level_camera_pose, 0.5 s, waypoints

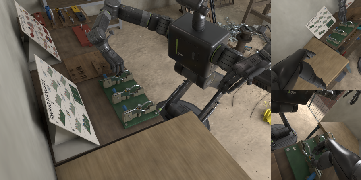R -84 775 913, 0 100 0, 85 0 -53, 18, tips 15 31 124, 24 63 125, 6 64 125, -10 40 66, -21 39 59. L 382 550 583, 0 100 0, 98 0 22, 96, tips 15 12 123, 21 -106 124, 4 -106 125, -13 -107 122, -28 -104 102. Base. Camera 861, 2 71 71, 100 -2 0
R479694478500600500585500447018t500500500i500500500m500500500r500500500l500500500 L595637396500600500598500522096t500500500i500500500m500500500r500500500l500500500 B500500500

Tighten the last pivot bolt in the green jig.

R479694478500600501587500550019t500499500i500501500r500500499
